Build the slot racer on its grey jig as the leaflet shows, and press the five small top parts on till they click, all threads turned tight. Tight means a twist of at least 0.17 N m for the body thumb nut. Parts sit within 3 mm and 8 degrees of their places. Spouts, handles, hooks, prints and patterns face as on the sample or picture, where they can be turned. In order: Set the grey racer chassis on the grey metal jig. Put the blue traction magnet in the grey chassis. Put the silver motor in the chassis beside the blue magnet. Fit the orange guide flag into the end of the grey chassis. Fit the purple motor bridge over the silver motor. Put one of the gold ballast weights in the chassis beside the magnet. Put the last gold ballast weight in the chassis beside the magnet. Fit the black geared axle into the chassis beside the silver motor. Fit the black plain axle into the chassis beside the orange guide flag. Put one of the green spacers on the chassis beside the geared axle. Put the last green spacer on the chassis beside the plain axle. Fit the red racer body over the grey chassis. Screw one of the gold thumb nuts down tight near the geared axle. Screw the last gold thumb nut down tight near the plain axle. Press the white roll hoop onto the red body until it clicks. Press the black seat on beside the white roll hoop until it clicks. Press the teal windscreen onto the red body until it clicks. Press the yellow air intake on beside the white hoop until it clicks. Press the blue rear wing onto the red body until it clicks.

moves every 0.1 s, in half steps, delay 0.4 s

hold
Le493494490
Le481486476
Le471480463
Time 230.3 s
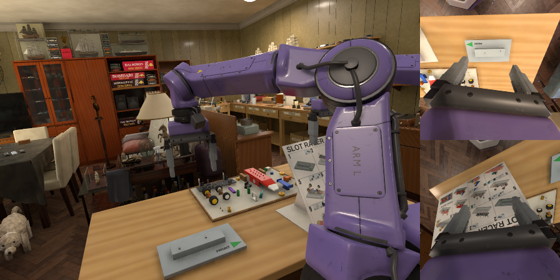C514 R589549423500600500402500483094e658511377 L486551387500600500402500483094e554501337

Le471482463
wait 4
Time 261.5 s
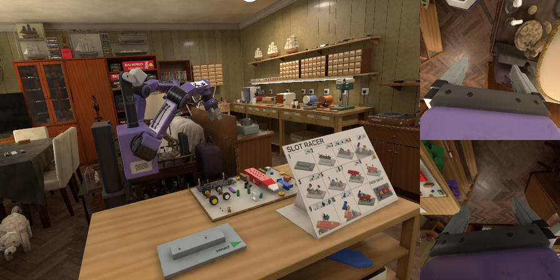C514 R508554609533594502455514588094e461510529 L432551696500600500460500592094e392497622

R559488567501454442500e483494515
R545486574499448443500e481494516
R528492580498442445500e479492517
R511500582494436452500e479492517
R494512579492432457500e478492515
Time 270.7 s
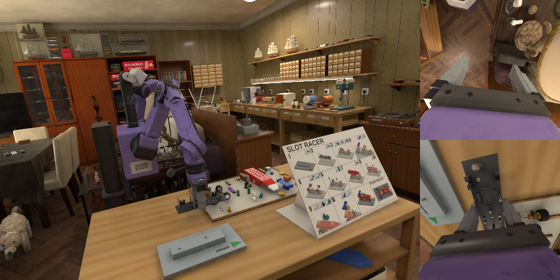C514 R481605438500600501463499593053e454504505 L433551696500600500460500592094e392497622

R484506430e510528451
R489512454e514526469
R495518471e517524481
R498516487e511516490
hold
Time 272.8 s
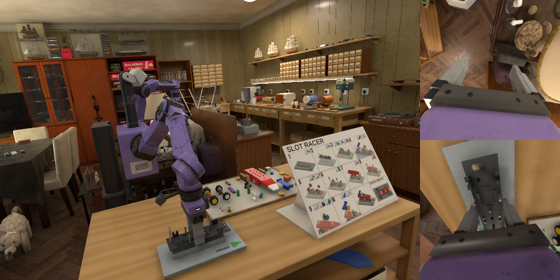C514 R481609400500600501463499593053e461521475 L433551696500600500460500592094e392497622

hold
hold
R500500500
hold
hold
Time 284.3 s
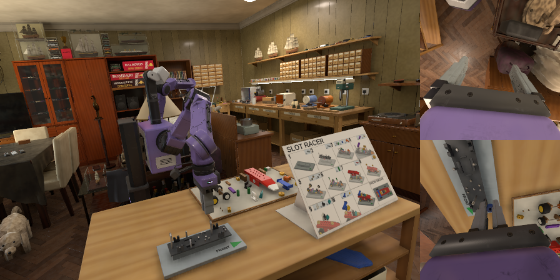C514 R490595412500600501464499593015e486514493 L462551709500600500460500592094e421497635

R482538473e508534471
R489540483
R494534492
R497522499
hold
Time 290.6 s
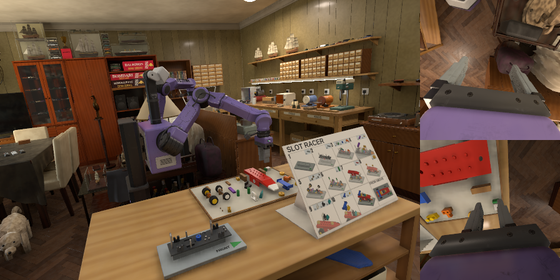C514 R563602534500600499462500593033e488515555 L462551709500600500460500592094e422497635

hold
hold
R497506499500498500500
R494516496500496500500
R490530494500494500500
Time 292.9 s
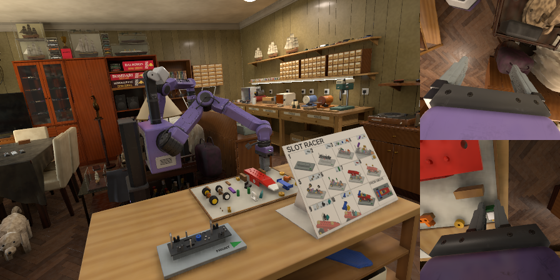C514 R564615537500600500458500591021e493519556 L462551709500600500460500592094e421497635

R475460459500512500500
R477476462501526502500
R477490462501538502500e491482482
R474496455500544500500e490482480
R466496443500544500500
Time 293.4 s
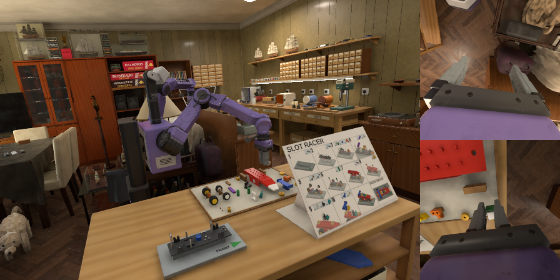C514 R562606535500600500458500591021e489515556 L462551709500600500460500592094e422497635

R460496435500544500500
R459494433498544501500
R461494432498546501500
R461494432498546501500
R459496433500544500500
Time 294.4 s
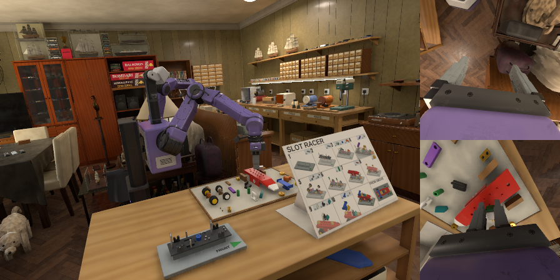C514 R547601509500600500520500598021e484508549 L462551709500600500460500592094e422497635

R459496433500544500500
R459496433500544500500e513502485
R459496433500546500500e516506488
R461494432498546501500e517506485
R461494432498544501500e515502475
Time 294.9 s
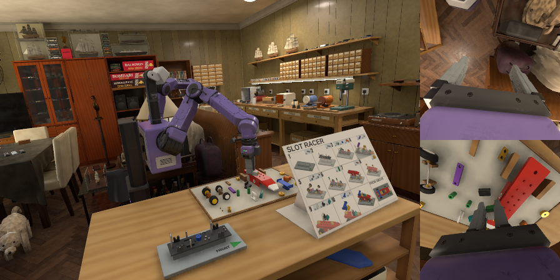C514 R538600494500600500553500585021e484507546 L462551709500600500460500592094e421497635

R458494432500544500500e515502471
R458496432500544500500
R458496432500546500500
R459496433498544501500
R461494432498544501500
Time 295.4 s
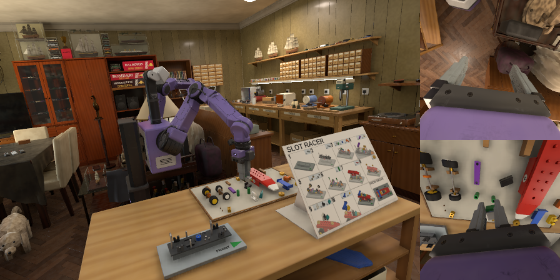C514 R529599479500600500579500562021e486507541 L462551709500600500460500592094e422497635

R461494432498544501500
R459494433500546500500
R459496433500546500500
R459496433500544500500e515510457
R459496433498544501500
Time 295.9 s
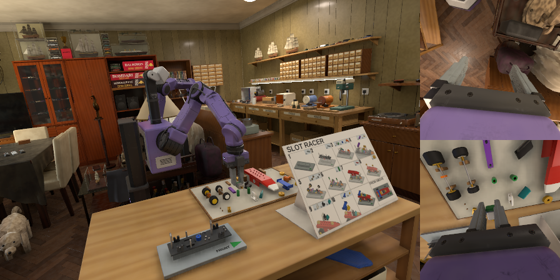C514 R519598464500600500595500531021e489508533 L462551709500600500460500592094e422497635

R461494432498544501500
R461494432500546500500
R460496431500544500500
R458496432500544500500
R458496432498544501500
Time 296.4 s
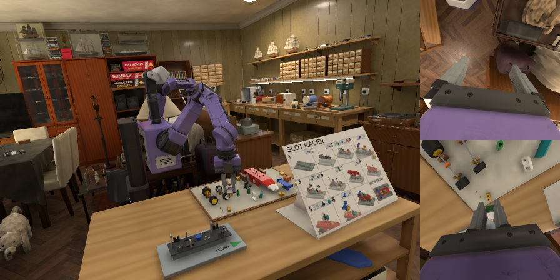C514 R510597448500600501600500496021e492509523 L462551709500600500460500592094e422497635

R459494433498546501500
R461494432498546501500e503520447
R461494432500544500500e500520445
R461496432499544498500e495522444
R459496433497544499500
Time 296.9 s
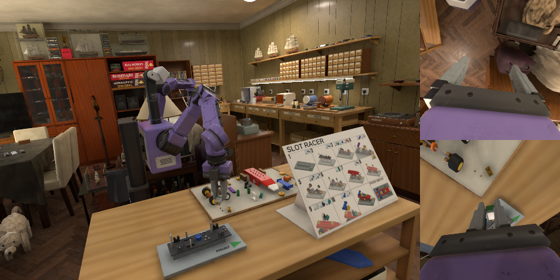C514 R501596433500600501592500461021e493512511 L462551709500600500460500592094e422497635

R460496437498544501500
R464494444498544501500
R471496454500544500500
R482498467500546500500
R485500474500540500500
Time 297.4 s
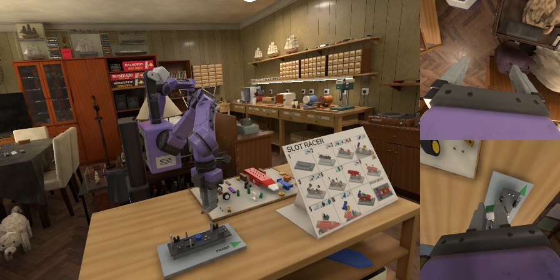C514 R491595418500600501573500432021e492516498 L462551709500600500460500592094e422497635

R483502475498532501500
R481506469498520501500
R478514464
R478524464
R481536469
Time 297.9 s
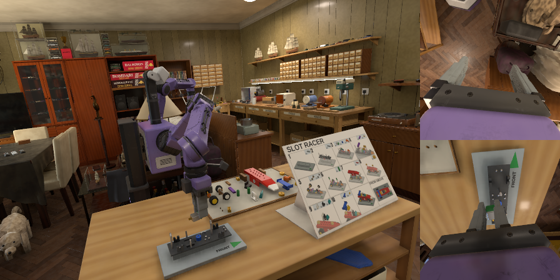C514 R485594408500600501545501411021e489520489 L462551709500600500460500592094e421497635

R488540479
R493538490
R498528496
hold
R500504500
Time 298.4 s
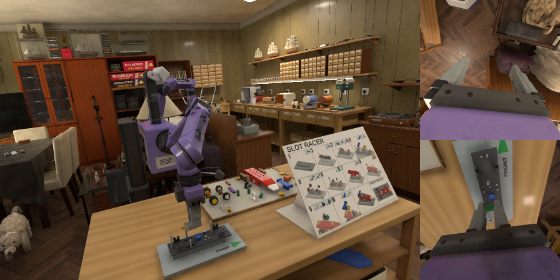C514 R481598400500600501537501407021e487524482 L462551709500600500460500592094e421497635

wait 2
R498506501499500503500
R497512499496500506500
R497514499496500506500
R498512501498500505500e514512502
R498512501
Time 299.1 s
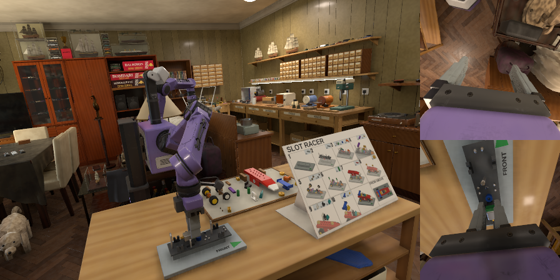C514 R480604399500600500537500407021e487526479 L462551709500600500460500592094e421497635

R498512501
R500512500
R500510500
R500504500
R500502500
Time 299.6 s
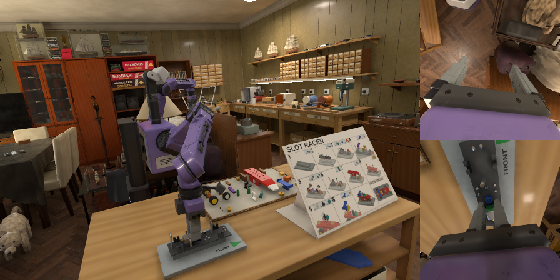C514 R480607399496600499537500407021e489528480 L462551709500600500460500592094e421497635

hold
hold
hold
R500502500500500500510
R500502500500500500506
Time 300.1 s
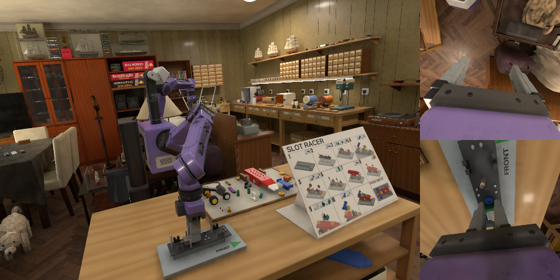C514 R479608399496600498537500407021e489529480 L462551709500600500460500592094e422497635

hold
hold
R500496500
R500486500
R500472500
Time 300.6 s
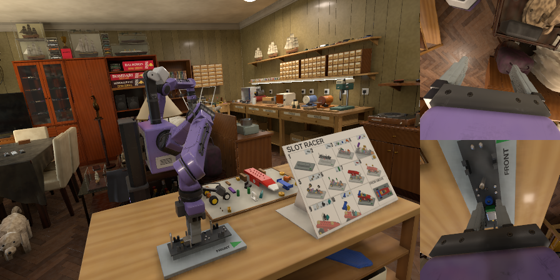C514 R480608399496600499537500407027e489529480 L462551709500600500460500592094e422497635

R500448500
R503430505
R519426520
R538436542500500500503
R562462563
R579484580502500499500e537478576
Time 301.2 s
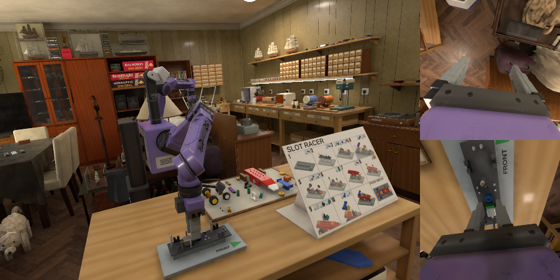C514 R480604399496600499537500407027e489527480 L462551709500600500460500592094e421497635

R588502590e542484582
R592508593e539488585
R593510595501502497500e532490584
R594510597e527494583
R594510597e521496581
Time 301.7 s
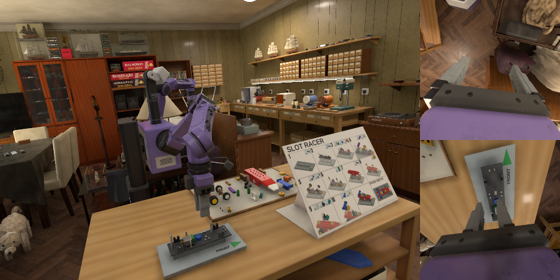C514 R489592409496600498537500407030e492520492 L462551709500600500460500592094e421497635

R594510597502500499500e518500578
R596510596e513502574
R596510596e512504570
R594508597e509506565
R593508595501500497500e507508561
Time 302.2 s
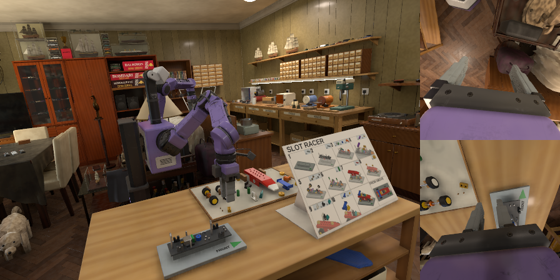C514 R510594430497600498537499407030e500518511 L462551709500600500460500592094e422497635

R593508595e506512557
R593510595503500496500e505514551
R594510597e505516547
R596510596e507516541
R593508595e507518537
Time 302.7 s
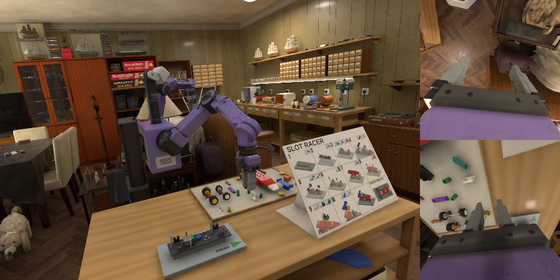C514 R531596451497600499537500407030e503519527 L462551709500600500460500592094e422497635

R593510595e509520531
R593510595501500497500e510524526
R593510595e512526521
R588508589e513526514
R580508581e514526506
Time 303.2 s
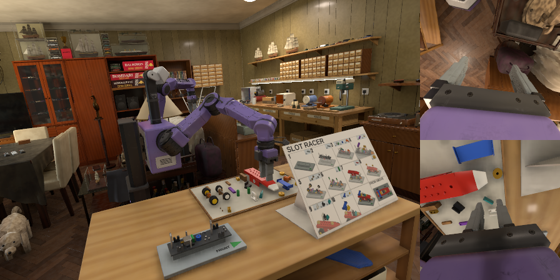C514 R553598473499600499537500407030e504523538 L462551709500600500460500592094e422497635

R564508567501502497500e512522503
R549510550e512522501
R532516533e510518502
R520520519e509516500
R509516509e507510501
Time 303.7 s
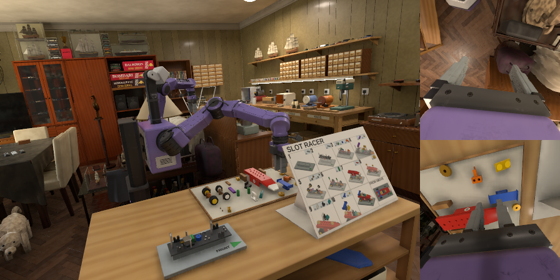C514 R573600493499600499537500407030e507529542 L462551709500600500460500592094e422497635

R504508503e503506501
Re501502502
hold
hold
R502508499500498500500
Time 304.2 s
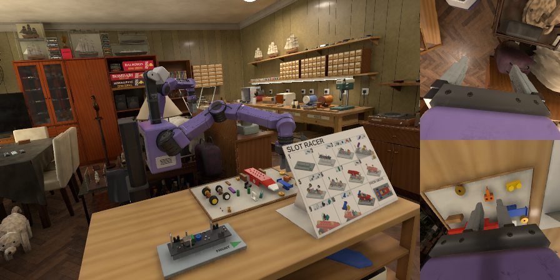C514 R581604501500600500536500407030e509533543 L462551709500600500460500592094e422497635

R503518501
R504532505
R504540505500498500500
R504540503
R503536501
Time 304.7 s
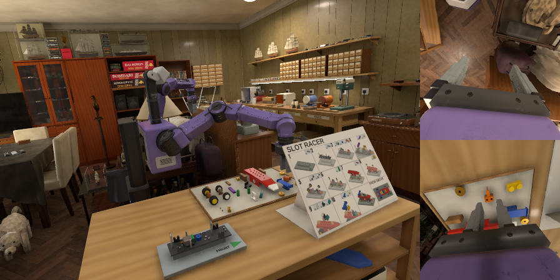C514 R581604501500600500536500407030e509534543 L462551709500600500460500592094e422497635

R500528500
R500520500
R500510500
hold
hold
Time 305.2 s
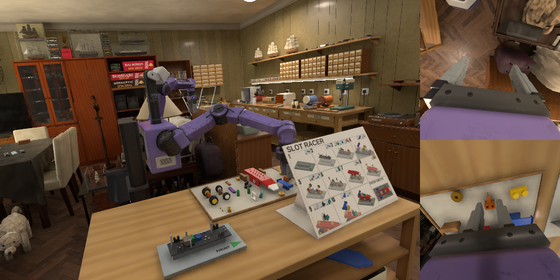C514 R582612502500600500537500407030e511537543 L462551709500600500460500592094e422497635

R500500500500500500489
hold
hold
hold
R500498500500500500494
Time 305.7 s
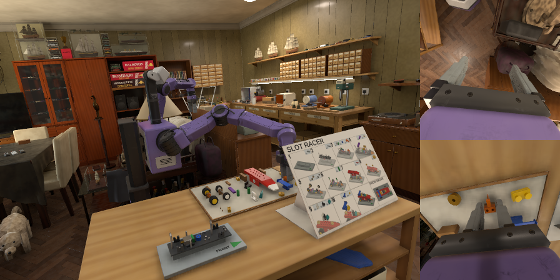C514 R582615502500600500537500407030e512538543 L462551709500600500460500592094e422497635

R500490500
R500478500
R499460498
R496446495e491480500
R478444477
R457450457
R435468431
